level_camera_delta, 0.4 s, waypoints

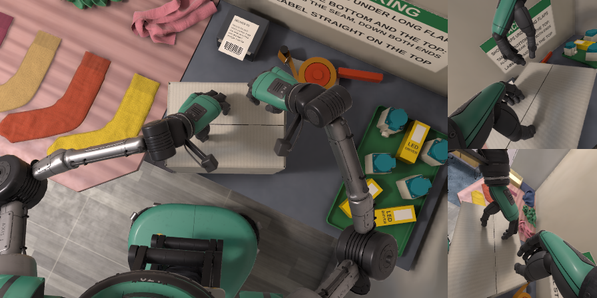R 80 887 207, 0 100 0, -79 0 61, 14, tips 15 33 125, 21 61 125, 4 61 125, -12 61 122, -27 64 109. L -31 950 175, 13 99 -5, -57 3 -82, 60, tips 17 -9 124, 21 -84 125, 4 -83 125, -13 -85 122, -28 -87 109. Base. Camera 1199, -1 99 12, 100 1 0

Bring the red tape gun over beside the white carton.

R545524540499524509534t500480500i500520500m500517501r500519500l500518500 L501506500500500500502t501499500i500501500m500495501r500500500l500500500 B500500500
